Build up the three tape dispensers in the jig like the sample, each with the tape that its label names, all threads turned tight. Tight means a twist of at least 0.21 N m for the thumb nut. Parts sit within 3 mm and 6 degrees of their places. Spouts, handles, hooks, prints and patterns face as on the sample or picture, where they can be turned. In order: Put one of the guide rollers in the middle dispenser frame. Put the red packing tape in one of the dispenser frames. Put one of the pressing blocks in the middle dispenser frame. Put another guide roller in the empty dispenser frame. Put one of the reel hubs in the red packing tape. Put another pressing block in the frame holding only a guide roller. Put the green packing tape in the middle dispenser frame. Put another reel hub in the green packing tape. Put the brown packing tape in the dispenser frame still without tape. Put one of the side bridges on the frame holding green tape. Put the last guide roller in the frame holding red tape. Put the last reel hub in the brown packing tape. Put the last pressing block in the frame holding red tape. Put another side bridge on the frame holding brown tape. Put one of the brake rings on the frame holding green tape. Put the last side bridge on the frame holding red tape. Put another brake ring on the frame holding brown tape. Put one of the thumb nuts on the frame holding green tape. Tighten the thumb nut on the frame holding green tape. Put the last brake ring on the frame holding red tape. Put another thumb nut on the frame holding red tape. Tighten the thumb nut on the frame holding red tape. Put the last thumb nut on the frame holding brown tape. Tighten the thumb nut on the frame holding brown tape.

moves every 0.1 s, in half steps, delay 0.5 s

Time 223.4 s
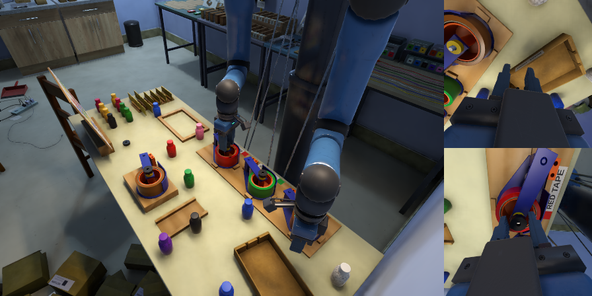C541 R500658429500600500548500588038e512612508 L546656331500600500465500406029e578615402

R500500500500398500500
R500500500500398500500
R500500500500398500500
R500498500500398500500
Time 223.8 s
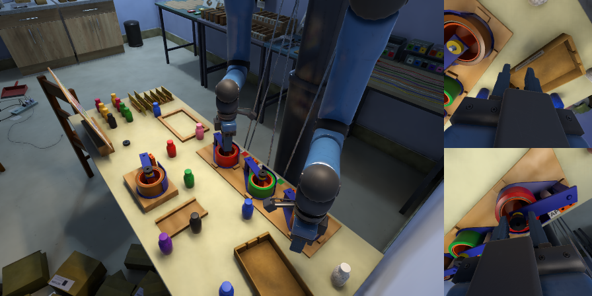C541 R500658429500600500473500596038e512612508 L546656331500600500465500406029e578615402

R500498500500398500500
R500500500500398500500
R500500500500398500500
R500500500500398500500
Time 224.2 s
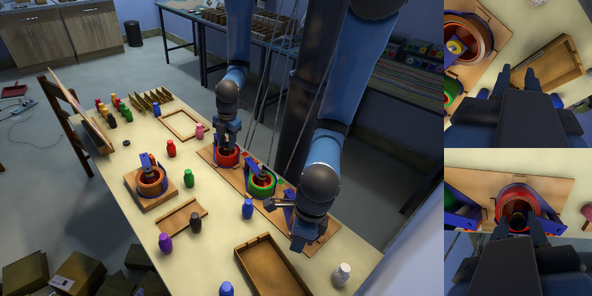C541 R500658429500600500413500549038e512612507 L546656331500600500465500406029e578615402

R500500500500398500500
R500500500500398500500
R500500500500398500500
R500500500500398500500
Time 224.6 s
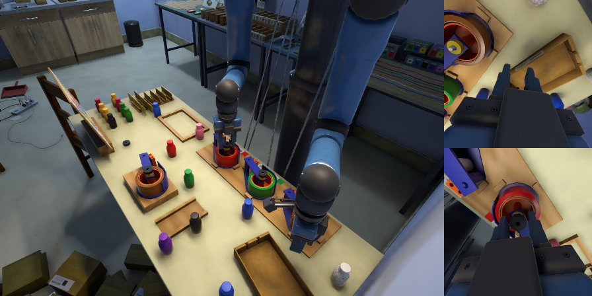C541 R500658429500600500404500473038e512612508 L546656331500600500465500406029e578615402

R500498500500398500500
R502498501500398500500
R500500500500398500500
R500500500500398500500
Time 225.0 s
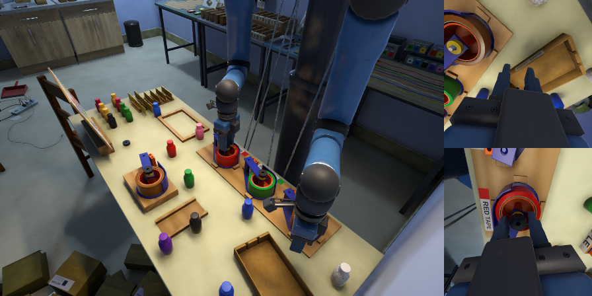C541 R500658429500600500451500413038e512612507 L546656331500600500465500406029e578615402

R500500500500398500500
R500500500500398500500
R500500500500406500500
R500498500500442500500
